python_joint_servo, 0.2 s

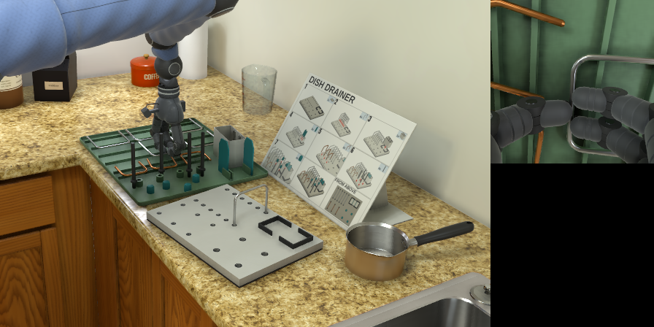R joints 95 9 -121 78 -62 11 90, 854 22 14, 0 0 -100, 34 94 0, 0, tips 0 -12 158, 15 9 160, -15 9 160. Torso joints 843. Base. Camera -488 -1189 839, 74 52 -43, 59 -81 4
arm.servo_j([1.662, 0.163, -2.109, 1.358, -1.075, 0.184, 1.563])
arm.gripper.move(0.000)
arm.move_thumb(0.000, -0.012, 0.158)
arm.move_index(0.015, 0.009, 0.160)
arm.move_middle(-0.015, 0.009, 0.160)
torso.move(0.843)
base.move(0.000, 0.000, 0.000)

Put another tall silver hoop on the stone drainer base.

arm.servo_j([1.666, 0.165, -2.107, 1.361, -1.078, 0.185, 1.564])
arm.move_thumb(0.000, -0.009, 0.156)
arm.move_index(0.015, 0.007, 0.159)
arm.move_middle(-0.015, 0.007, 0.159)
